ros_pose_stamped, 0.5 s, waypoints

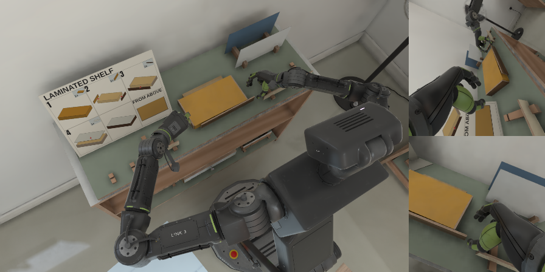R 480 -173 56, 1 35 -94, 100 0 1, 54, tips 15 13 124, 24 82 126, 6 82 125, -10 40 66, -22 39 59. L 456 217 167, 51 -18 -84, -9 96 -26, 34, tips 15 -22 124, 23 -71 126, 6 -72 125, -10 -40 66, -21 -39 59. Base. Camera 24 417 1222, 30 -23 -93, -50 -86 5
right_pose: {position: {x: 0.4805, y: -0.1733, z: 0.0557}, orientation: {x: -0.697, y: -0.695, z: -0.127, w: 0.122}}
right_gripper: {position: 0.0540}
right_thumb: {thumb_x: 0.0148, thumb_y: 0.0126, thumb_z: 0.1241}
right_index: {index_x: 0.0236, index_y: 0.0816, index_z: 0.1255}
right_middle: {middle_x: 0.0058, middle_y: 0.0816, middle_z: 0.1251}
right_ring: {ring_x: -0.0096, ring_y: 0.0405, ring_z: 0.0655}
right_little: {little_x: -0.0216, little_y: 0.0391, little_z: 0.0590}
left_pose: {position: {x: 0.4557, y: 0.2165, z: 0.1671}, orientation: {x: -0.077, y: 0.956, z: -0.117, w: 0.259}}
left_gripper: {position: 0.0341}
left_thumb: {thumb_x: 0.0147, thumb_y: -0.0222, thumb_z: 0.1242}
left_index: {index_x: 0.0234, index_y: -0.0710, index_z: 0.1256}
left_middle: {middle_x: 0.0064, middle_y: -0.0716, middle_z: 0.1250}
left_ring: {ring_x: -0.0098, ring_y: -0.0404, ring_z: 0.0657}
left_little: {little_x: -0.0211, little_y: -0.0387, little_z: 0.0592}
base: {forward: 0.0000, left: 0.0000, turn_left: 0.000}

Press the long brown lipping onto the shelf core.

right_pose: {position: {x: 0.4841, y: -0.1617, z: 0.0542}, orientation: {x: -0.683, y: -0.702, z: -0.195, w: 0.051}}
right_gripper: {position: 0.0536}
right_thumb: {thumb_x: 0.0148, thumb_y: 0.0127, thumb_z: 0.1241}
right_index: {index_x: 0.0236, index_y: 0.0812, index_z: 0.1248}
right_ring: {ring_x: -0.0097, ring_y: 0.0403, ring_z: 0.0648}
right_little: {little_x: -0.0216, little_y: 0.0389, little_z: 0.0584}
left_pose: {position: {x: 0.4553, y: 0.2169, z: 0.1672}, orientation: {x: -0.077, y: 0.956, z: -0.117, w: 0.259}}
left_gripper: {position: 0.0339}
left_thumb: {thumb_x: 0.0150, thumb_y: -0.0220, thumb_z: 0.1241}
left_middle: {middle_x: 0.0064, middle_y: -0.0718, middle_z: 0.1251}
left_ring: {ring_x: -0.0098, ring_y: -0.0404, ring_z: 0.0659}
left_little: {little_x: -0.0209, little_y: -0.0388, little_z: 0.0592}
base: {forward: 0.0000, left: 0.0001, turn_left: 0.000}
